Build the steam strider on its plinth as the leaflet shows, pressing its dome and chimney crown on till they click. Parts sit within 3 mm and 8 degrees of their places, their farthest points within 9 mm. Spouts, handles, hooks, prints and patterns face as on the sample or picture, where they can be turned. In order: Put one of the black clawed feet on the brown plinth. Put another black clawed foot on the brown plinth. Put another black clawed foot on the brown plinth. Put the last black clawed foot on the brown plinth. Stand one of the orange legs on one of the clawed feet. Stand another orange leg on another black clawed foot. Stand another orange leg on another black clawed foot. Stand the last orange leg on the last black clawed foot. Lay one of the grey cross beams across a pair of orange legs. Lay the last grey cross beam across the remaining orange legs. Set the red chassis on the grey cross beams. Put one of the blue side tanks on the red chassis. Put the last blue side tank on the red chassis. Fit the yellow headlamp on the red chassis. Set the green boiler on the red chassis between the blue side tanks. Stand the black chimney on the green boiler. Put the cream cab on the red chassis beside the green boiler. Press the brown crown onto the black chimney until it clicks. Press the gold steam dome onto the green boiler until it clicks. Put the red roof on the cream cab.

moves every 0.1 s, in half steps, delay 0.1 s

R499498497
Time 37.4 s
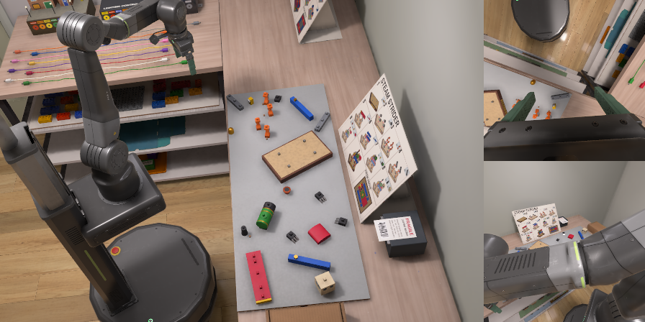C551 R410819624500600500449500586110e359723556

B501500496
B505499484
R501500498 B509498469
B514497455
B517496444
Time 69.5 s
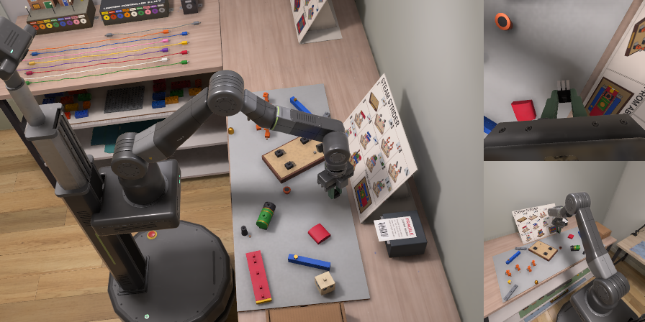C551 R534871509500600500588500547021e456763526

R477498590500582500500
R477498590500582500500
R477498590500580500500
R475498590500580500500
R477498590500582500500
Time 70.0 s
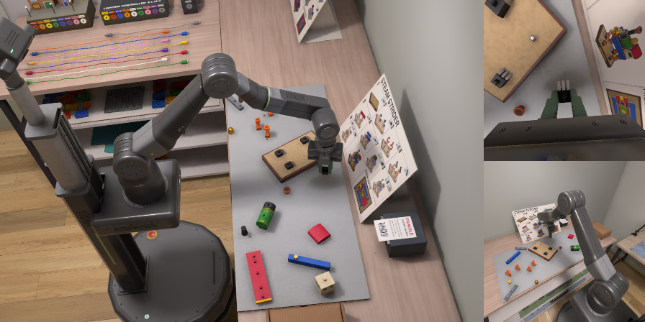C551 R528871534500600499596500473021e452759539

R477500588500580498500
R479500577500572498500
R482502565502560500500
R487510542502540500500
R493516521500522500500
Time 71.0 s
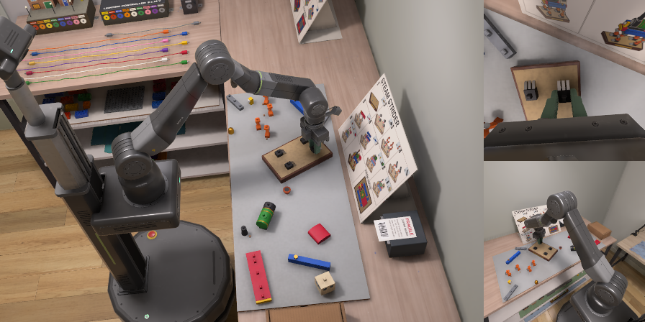C551 R522874559500600500550500413021e449758552

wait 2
R500498498
hold
R498500498
hold
R498498498
R498500498
R498508498
R496512499
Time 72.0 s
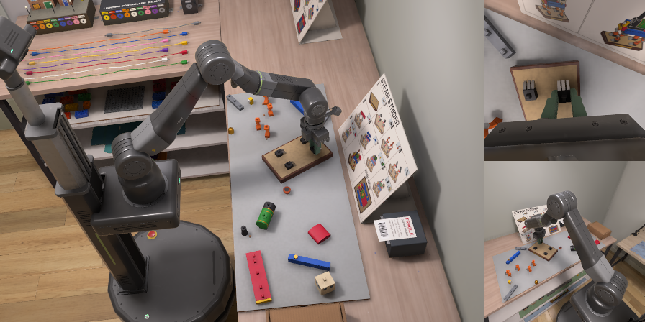C551 R522875558500600500550500413021e449758552

R498508498
R500504500
R500504500
R500510500
R498518498
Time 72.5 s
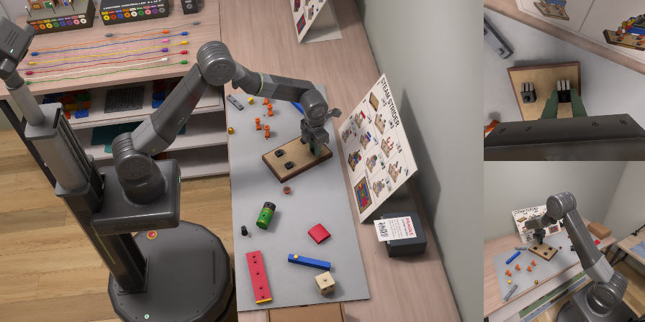C551 R522877558500600500550500413021e450760552

R496520499
hold
hold
R496506499500500500510
R496500499
hold
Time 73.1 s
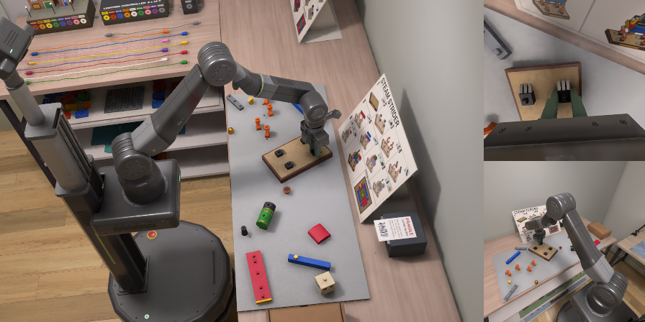C551 R522878558500600500550500413021e450761553

hold
hold
R498496498
R498482498
R498466500
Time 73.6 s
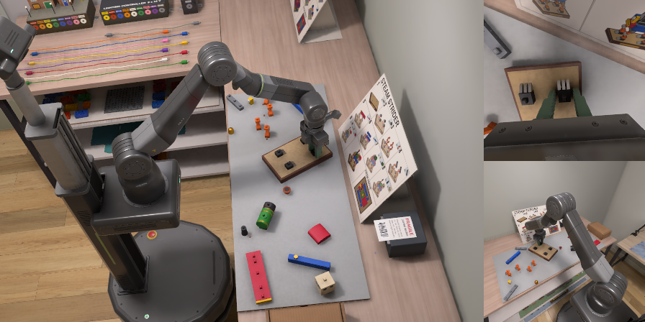C551 R521878558500600500550500413031e450760553

R493444505500496500500
R483434512500490500507
R459450529500474500500
R435476546500458500500
R417492565500446500500
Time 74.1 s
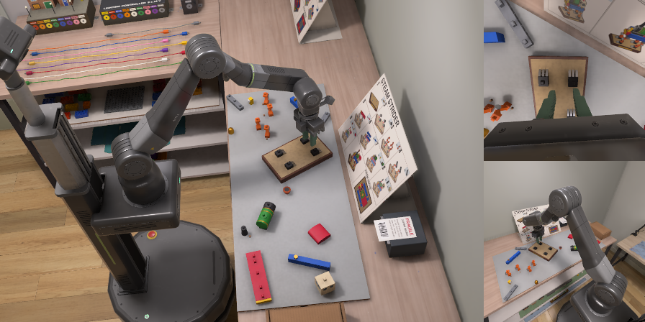C551 R515865563500600500561500421031e443752553

R406498572500438500500
R401500577500434500500
R401498577500432502500
R401498575500434502500
R404498572502436502500
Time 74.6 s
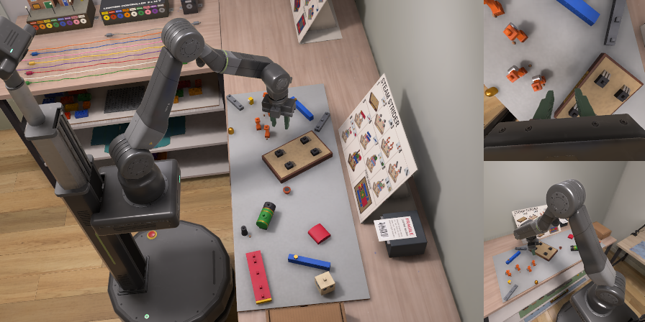C551 R490865584500600499595500470038e427743561

R413500565502442500500
R426502556500450500500
R450510536500468502500
R474516517502484502500
R490512503
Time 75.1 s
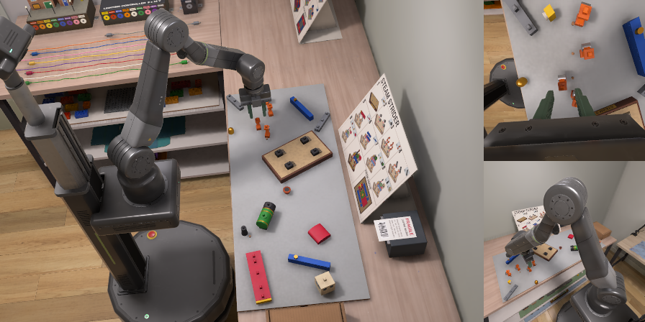C551 R471867598500600500599500513038e416740569

hold
R500498498500500500500
hold
R498502498
R498514498
R498528498
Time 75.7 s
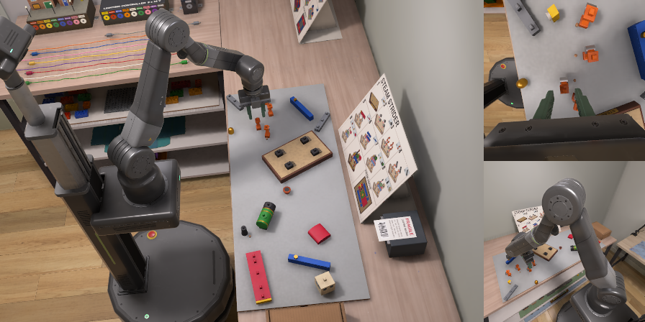C551 R470868599500600500599500515038e416740570

R500542498
R500546500
R500544498
R498536498
R498524498
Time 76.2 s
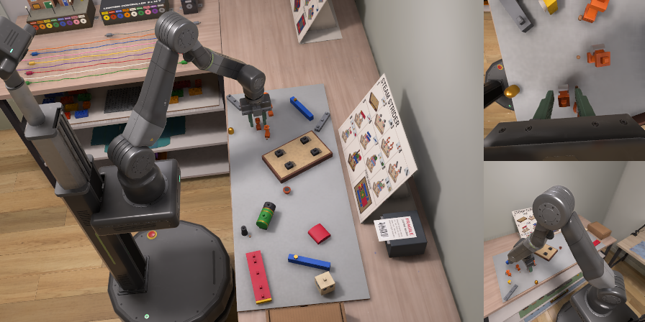C551 R471880599500600500599500515038e421746575

R498512498500500500462
R498504498
R498502498
hold
hold
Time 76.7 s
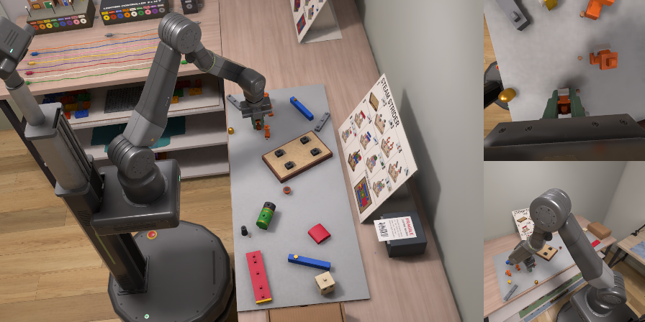C551 R471883599500600500599500515017e423748576

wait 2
R498486496
R500466496500498500500
R501438494500494500500
R504418487500488500500
R512408470500472500500
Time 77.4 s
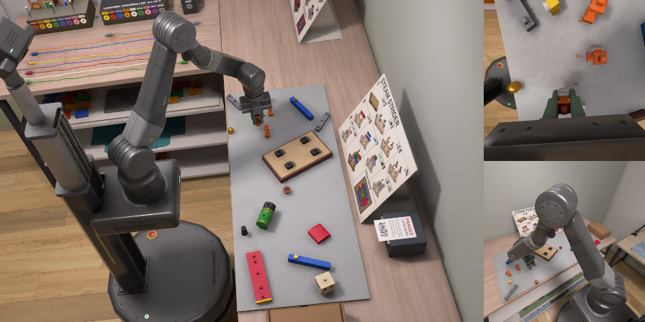C551 R471874598500600500598500518017e420744573

R522412451500452500500
R530432438500438500500
R533454429500430500500
R535478425500424500500
R535492425500424500500
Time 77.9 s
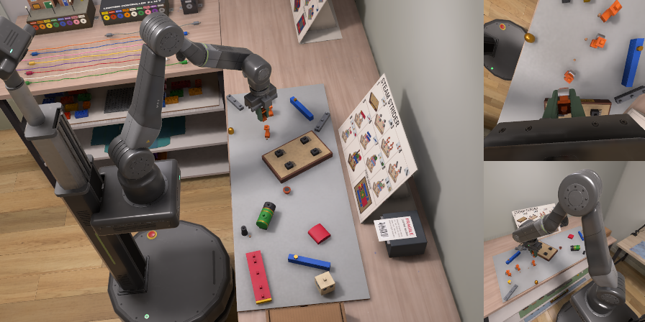C551 R478855583500600500576500565017e414735559

R535500427500424500500
R535504427498424500500
R535512425498424500500
R535524425500424500500
R535536425500424498500
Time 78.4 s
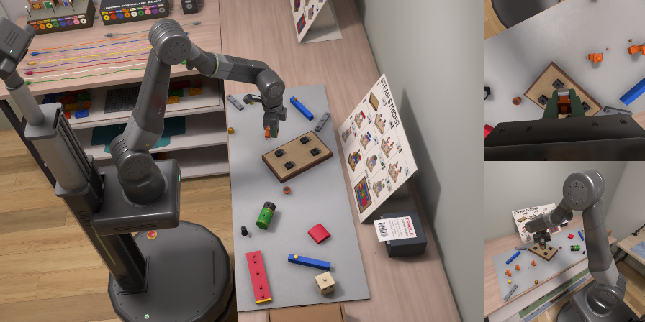C551 R488857563499600500515500599017e421736551

R533546427500424498500
R528544436500432500500
R526536446500444500500
R516522464500462498500
R508510481500480498500
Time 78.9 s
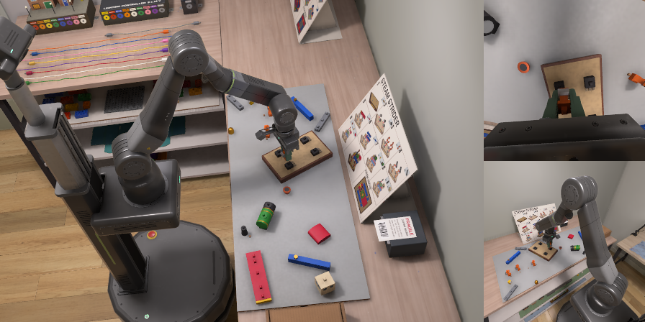C551 R497868546500600500456500590017e433742545

hold
R500500498
R498498500500500500500
hold
R498498500
hold
R498502498
R498508498
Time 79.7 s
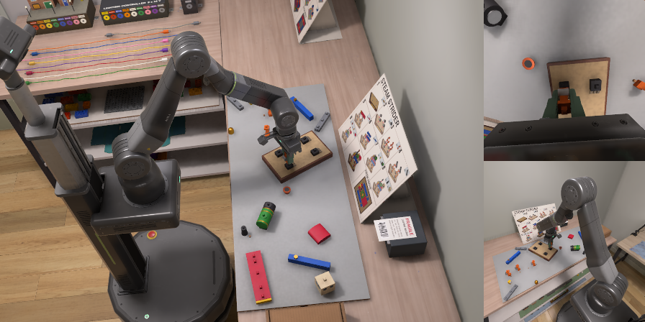C551 R498869545500600500451500587017e434743544

R498512500
R498508500500498500500
R498504500
R500504500
R500510500
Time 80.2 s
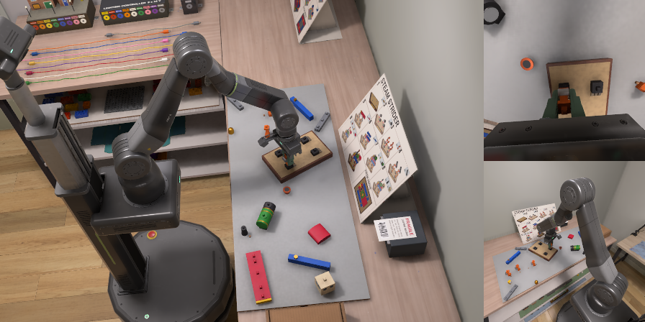C551 R498871545500600500450500587017e435744545

R498520498
R496520499
hold
hold
R496506499500502502510
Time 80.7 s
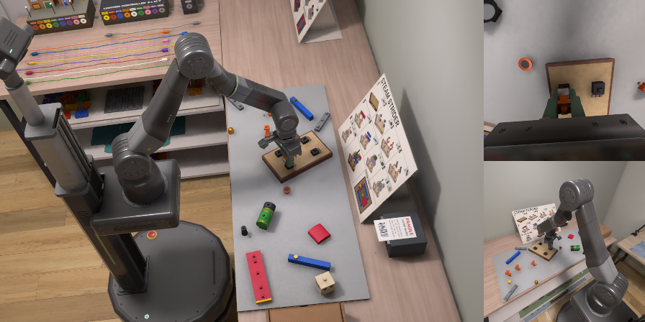C551 R498873545501600500450500587017e437745545

R496500499
hold
R496500499498500500500
hold
R498494500
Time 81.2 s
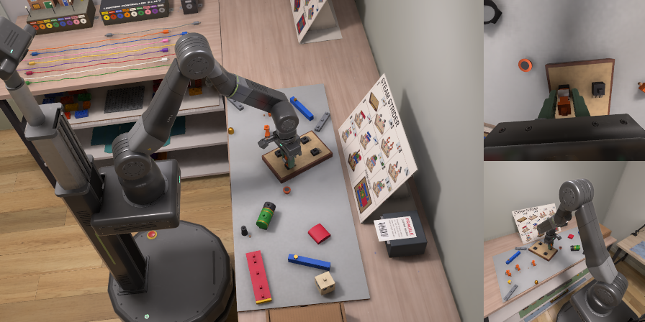C551 R497874545500600500451500587027e437745545

R500482500
R500466500
R498442500
R496420502500498500500
R490418517500488500500
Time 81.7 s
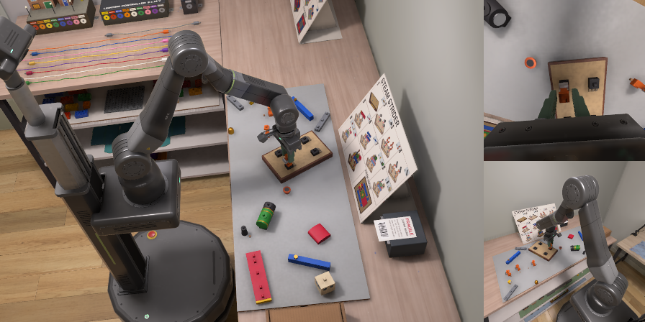C551 R497864545500600500450500587027e432741544

R482430534500478500510
R473462560500464500500
R466492579500454500500
R461518590500448500500
R459532590500444502500
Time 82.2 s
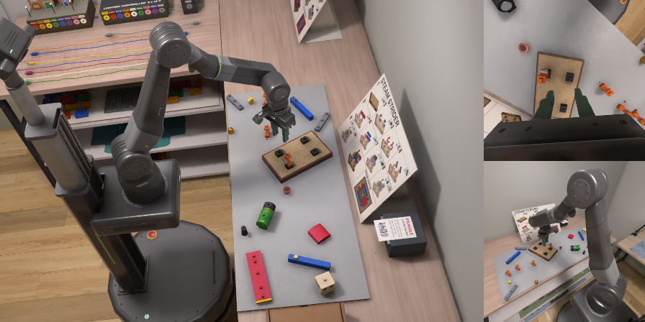C551 R491853560500600500426501568037e421735547

R459544592502444502500
R459550590502446500500
R462548581502450500500
R468538568500458500500
R479522543500472500500
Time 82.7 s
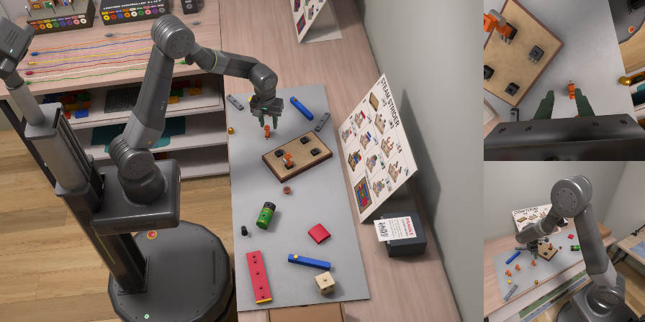C551 R481865584500600500403500524037e421739561

R489510522502486500500
hold
hold
hold
hold
R498514498
